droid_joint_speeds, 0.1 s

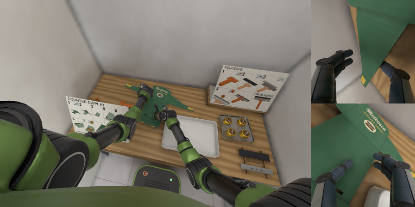R joints -31 11 71 26 -51 56, 590 78 41, 73 7 -68, 46 -79 41, 47, tips 0 -33 145, 12 32 147, -12 32 147. L joints -4 27 48 -28 -64 22, 744 277 65, 80 36 -49, -58 22 -79, 48, tips 0 33 146, 12 -32 147, -12 -32 147. Torso joints 751. Base. Head 12 58. Camera 102 15 922, 52 11 -85, 21 -98 0

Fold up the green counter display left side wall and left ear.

[0.00, 0.02, -0.07, 0.02, 0.04, -0.03, 0.62, 0.000, 0.000, 0.000, 0.000, 0.000, 0.000, 0.000, 0.000, 0.000, 0.04, -0.07, 0.47, -0.12, -0.47, -0.47, 0.62, 0.000, 0.000, 0.000, 0.000, 0.000, 0.000, 0.000, 0.000, 0.000, 0.000, 0.000, 0.000, 0.00, 0.00, 0.00]
